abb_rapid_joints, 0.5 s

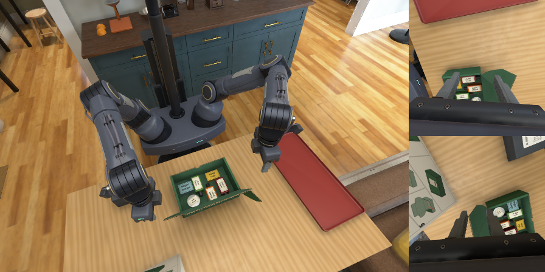R joints -14 37 -7 56 -15 92 -66, 559 -203 246, -4 0 -100, -96 27 4, 35. L joints 19 43 65 65 -54 104 -68, 528 188 254, -2 -1 -100, 98 -21 -2, 65. Torso joints 428. Base. Camera 848 -93 901, -60 16 -78, 34 94 -6
T_ROB_R: MoveAbsJ [-13.8,36.7,-7.1,56.3,-15.2,92.2,-66.0], vmax, fine, tool0;
T_ROB_R: g_MoveTo 35.3;
T_ROB_L: MoveAbsJ [19.1,43.0,64.5,65.4,-53.7,104.5,-68.1], vmax, fine, tool0;
T_ROB_L: g_MoveTo 65.2;
Set_torso [427.9];
Set_base [0.0,0.0,0.0];

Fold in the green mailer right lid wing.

T_ROB_R: MoveAbsJ [-14.4,46.4,-3.9,44.1,-16.7,95.7,-78.2], vmax, fine, tool0;
T_ROB_L: MoveAbsJ [13.3,47.1,58.9,52.9,-56.4,107.3,-101.9], vmax, fine, tool0;
